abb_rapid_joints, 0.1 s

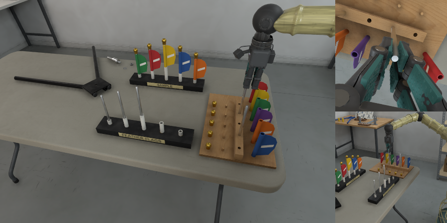R joints 134 63 49 105 108 85 -14, 688 -429 939, 0 0 -100, 75 -66 0, 9. Torso joints 495. Camera 235 129 1394, 68 -31 -66, -45 -89 -5
MoveAbsJ [133.7,63.1,48.9,105.4,107.6,84.6,-14.1], vmax, fine, tool0;
g_MoveTo 8.7;
Set_torso [495.4];

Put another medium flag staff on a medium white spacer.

MoveAbsJ [133.9,63.0,49.1,105.3,107.8,84.9,-14.1], vmax, fine, tool0;
g_MoveTo 0.0;
